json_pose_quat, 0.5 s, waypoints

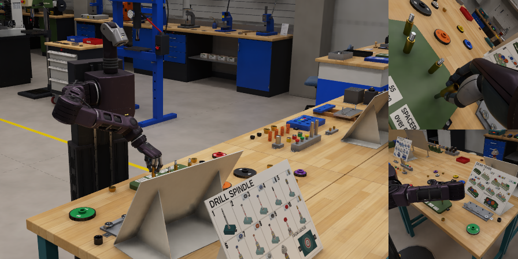R 401 4 942, 2 2 -100, 78 62 2, 9, tips 11 27 104, 19 48 105, 5 48 105, -8 36 47, -18 35 43. Base. Camera 2008 -935 1671, -78 55 -29, 57 82 2
{"arm": {"position": [0.401, 0.004, 0.942], "rotation": [0.003, 0.435, 0.900, 0.011], "gripper": 0.009, "thumb": [0.011, 0.027, 0.104], "index": [0.019, 0.048, 0.105], "middle": [0.005, 0.048, 0.105], "ring": [-0.008, 0.036, 0.047], "little": [-0.018, 0.035, 0.043]}, "base": [0.000, 0.000, 0.000]}

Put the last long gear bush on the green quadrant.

{"arm": {"position": [0.402, 0.004, 0.929], "gripper": 0.000, "thumb": [0.012, 0.037, 0.101], "index": [0.019, 0.044, 0.104], "middle": [0.005, 0.043, 0.103], "ring": [-0.008, 0.035, 0.047]}}
